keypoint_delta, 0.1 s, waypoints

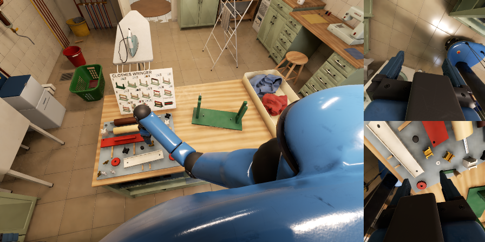R -173 758 393, 0 100 0, 17 0 98, 72. L -730 777 -84, 0 100 0, 91 0 42, 94. Base. Head -25 57. Camera 1758, 0 84 55, 100 0 0

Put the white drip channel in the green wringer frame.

R498522480508500498492500500 L500500500 B500500501 E501500
